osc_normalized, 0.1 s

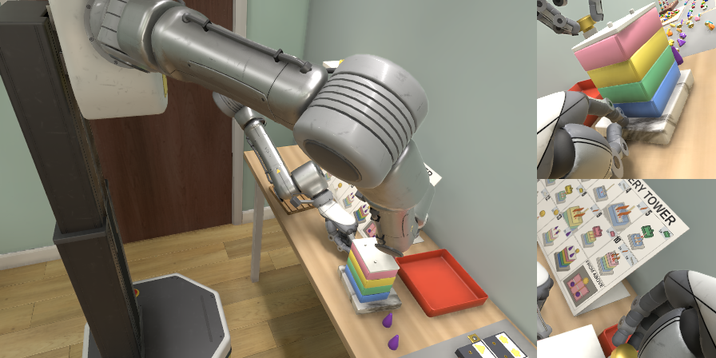R 587 -395 965, 0 0 -100, 86 51 0, 20, tips 15 31 134, 25 64 134, 6 71 135, -11 47 60. L 536 -274 816, -1 -26 -96, -59 78 -21, 0, tips 27 -85 102, 32 -119 130, 5 -44 71, -11 -41 63. Base. Camera 82 -842 1550, 30 76 -58, 94 -33 6

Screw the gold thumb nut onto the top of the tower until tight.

[0.005, -0.003, 0.002, 0.000, 0.000, 0.000, 0.62, 0.000, 0.000, 0.000, 0.000, 0.006, 0.002, 0.000, 0.000, 0.000, 0.000, 0.000, 0.000, 0.000, 0.000, 0.000, 0.000, 0.000, 0.000, 1.00, 0.000, 0.000, 0.000, 0.000, 0.000, 0.000, 0.000, 0.000, 0.000, 0.000, 0.000, 0.000, 0.000, 0.000, 0.000]
